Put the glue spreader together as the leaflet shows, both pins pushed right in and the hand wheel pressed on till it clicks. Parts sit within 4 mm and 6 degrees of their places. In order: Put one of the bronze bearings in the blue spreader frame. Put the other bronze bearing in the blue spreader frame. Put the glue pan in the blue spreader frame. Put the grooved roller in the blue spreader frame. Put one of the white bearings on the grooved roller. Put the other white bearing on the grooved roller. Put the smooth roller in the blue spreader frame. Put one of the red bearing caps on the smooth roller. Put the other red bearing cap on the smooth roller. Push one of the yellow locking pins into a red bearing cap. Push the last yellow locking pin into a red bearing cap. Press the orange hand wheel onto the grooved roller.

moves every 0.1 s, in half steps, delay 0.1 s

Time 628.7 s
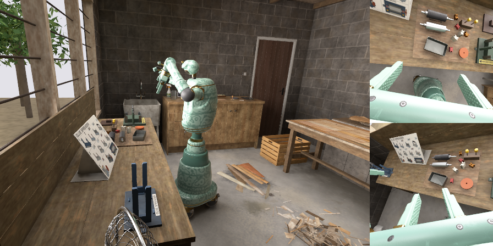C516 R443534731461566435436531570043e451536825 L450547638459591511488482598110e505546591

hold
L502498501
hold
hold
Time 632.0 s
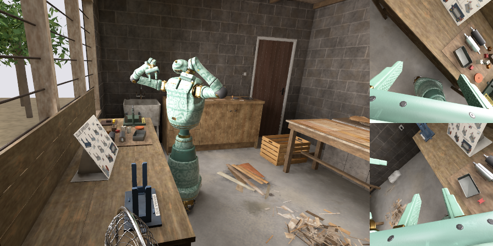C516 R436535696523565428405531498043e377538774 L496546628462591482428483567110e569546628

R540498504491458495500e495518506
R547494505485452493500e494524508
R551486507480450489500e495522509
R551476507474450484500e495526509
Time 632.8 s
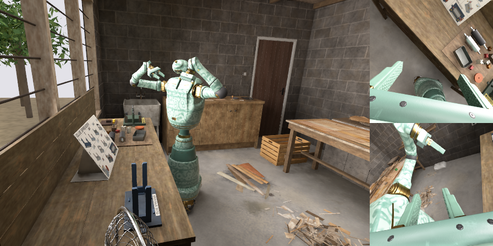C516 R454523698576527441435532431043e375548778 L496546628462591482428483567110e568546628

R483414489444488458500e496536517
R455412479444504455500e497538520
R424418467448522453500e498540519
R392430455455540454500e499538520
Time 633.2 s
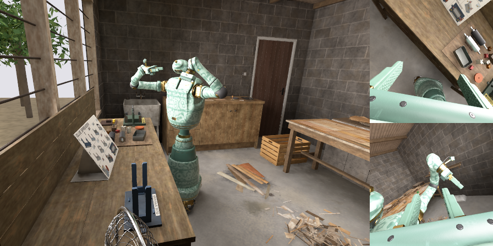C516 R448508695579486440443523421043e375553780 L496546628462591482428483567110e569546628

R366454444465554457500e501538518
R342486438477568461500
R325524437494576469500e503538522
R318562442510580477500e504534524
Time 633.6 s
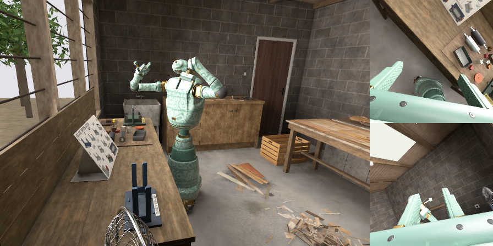C516 R419501683541453422422526443043e375560784 L496546628462591482428483567110e568546628

R321606449530580485500e505532522
R332638464546576493500e505530522
R351666481561568500500e505528522
R375688500573556505500e507524521
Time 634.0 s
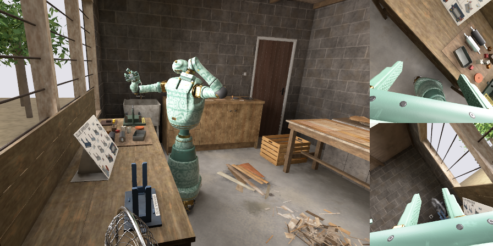C516 R380528673484479404408539507043e376568790 L496546628462591482428483567110e568546628

R404696521580542505500e507522521
R429698538586528507500e507520521
R454694555586514507500e507518521
R472684570581502501500e508518525
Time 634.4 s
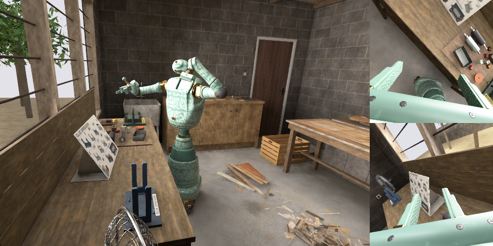C516 R364569679463532413412517543043e377573795 L496546628462591482428483567110e568546628

R486672581576496494500e509518527
R499656588568492488500e510518529
R507638590560488486500e512518527
R514616585551486484500e512514527
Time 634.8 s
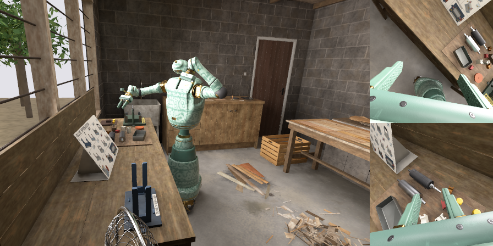C516 R363602696471572437409500542043e380577801 L496546628462591482428483567110e568546628

R517594578544486484500e510510523
R519572566534488486500e508508519
R519556553527488488500e506506515
R514538540520492491500e504504511
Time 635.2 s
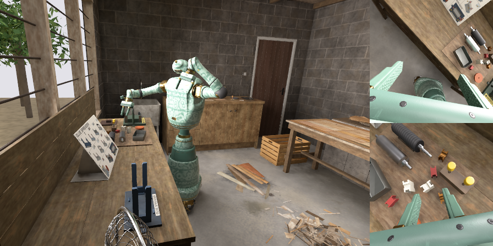C516 R366618710484588455406499533043e381579806 L496546628462591482428483567110e569546628

R510522526512494494500e502502507
R506510512505498497500
hold
hold
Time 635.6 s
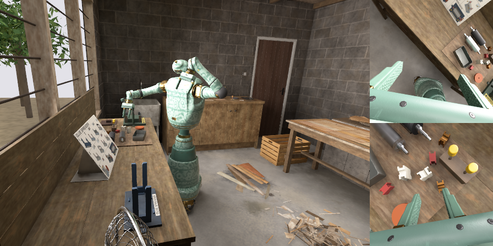C516 R368622714487591460405500530043e382579807 L496546628462591482428483567110e568546628

hold
R499500502
R492514504
R484528508500498500500
R476544511
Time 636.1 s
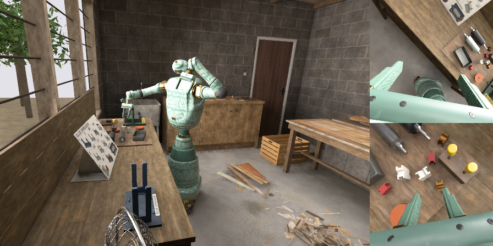C516 R366624714487591460405500530043e382580807 L496546628462591482428483567110e568546628

R473552512
R481548508
R490536503
R496520499
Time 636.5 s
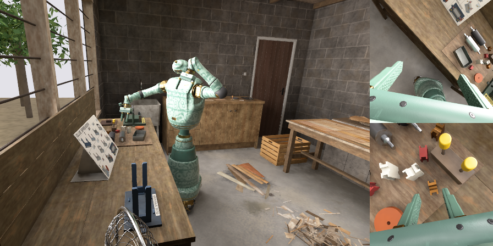C516 R362634716488591460405500530043e384583808 L496546628462591482428483567110e568546628

hold
hold
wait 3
R502496501
hold
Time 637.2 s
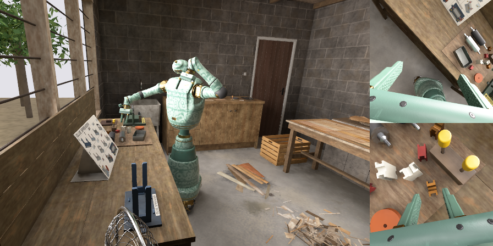C516 R361635716488591460405500530043e384584808 L496546628462591482428483567110e568546628

hold
hold
R499522494
R496546489500498500500
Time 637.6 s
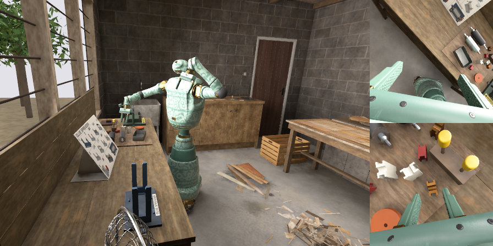C516 R361636715487591460405500530043e384584808 L496546628462591482428483567110e568546628

R496554489
R497546490
R499538492
R499530494
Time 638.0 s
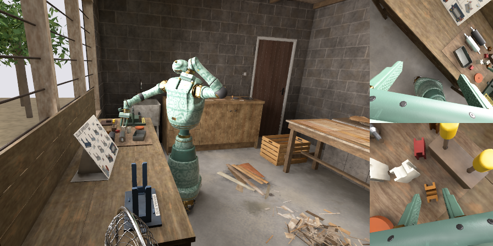C516 R361645713488591460404500529043e385588805 L496546628462591482428483567110e568546628

R498518499
hold
hold
R500498500502500501460
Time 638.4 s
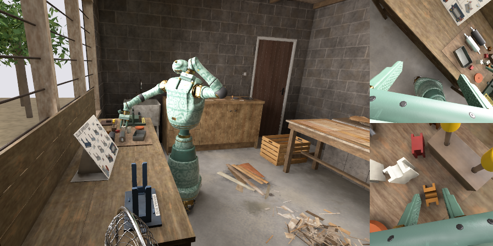C516 R360649713488591459404500529043e386590804 L496546628462591482428483567110e568546628

R500498500502500501460
R501498498500500500460
hold
hold
hold
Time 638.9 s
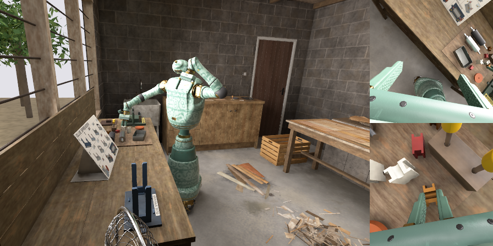C516 R360648713488591460404500529021e385590803 L496546628462591482428483567110e568546628

R499476502
R500448500
R499418494500506500500
R499404489500512500500
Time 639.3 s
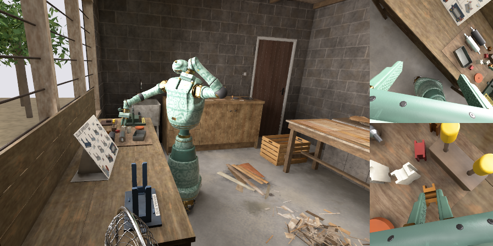C516 R360639712487591460405500530021e384587804 L496546628462591482428483567110e568546628

R497418478503524500500
R499440466504532498500
R501458460505538497500
R501464460504538498500
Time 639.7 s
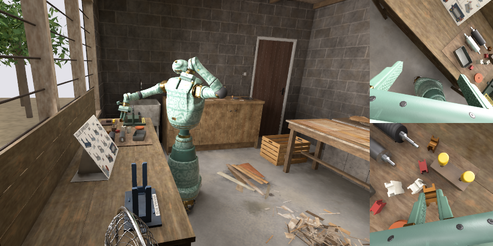C516 R360626706481592466413500549021e381583796 L496546628462591482428483567110e568546628

R500466462504540498500
R500468462502540497500
R498466460501538498500
R500466462503538500500
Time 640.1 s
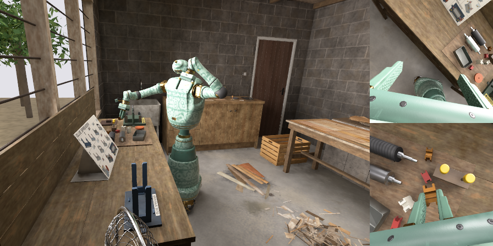C516 R360620698475593474430501572021e379581782 L496546628462591481428484567110e568546628

R500466462502540501500
R501466460500540503500
R500466462500538503500
R500464462499538504500
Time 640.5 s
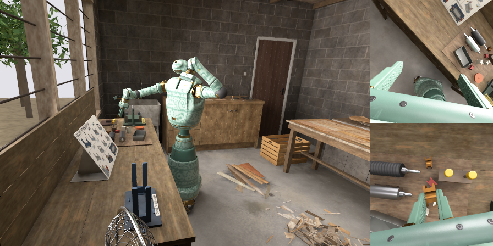C516 R360613690468593484453499588021e379576769 L496546628462591481428484567110e568546628

R500464462499540504500
R500464462498540506500
R501466463498538506500
R501466463497538508500
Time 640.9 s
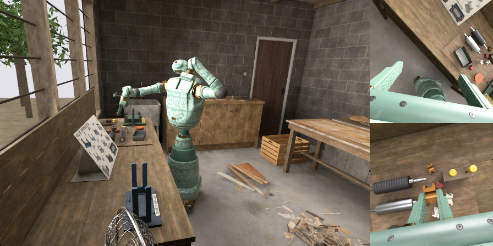C516 R360606682462592493480499598021e382570755 L496546628462591482428484567110e568546628

R500466464497538508500
R502468466498534506500
R501472473498528506500
R502480481498520503500
